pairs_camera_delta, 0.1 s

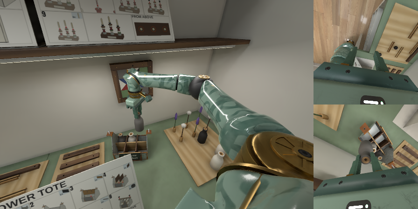R -104 55 615, 0 83 56, -39 52 -76, 27. L -627 393 139, 0 83 56, -42 -51 75, 50. Base. Head -42 34. Camera 1463, 0 -83 -56

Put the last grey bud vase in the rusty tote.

R: position x=+3 y=+7 z=-1 rotation rx=+0.0 ry=+2.5 rz=+1.7 grip=-6 | L: position x=+0 y=+0 z=+0 | base forward=+0 left=+0 turn_left=+0.0 | head pan=+0.1 tilt=+0.0
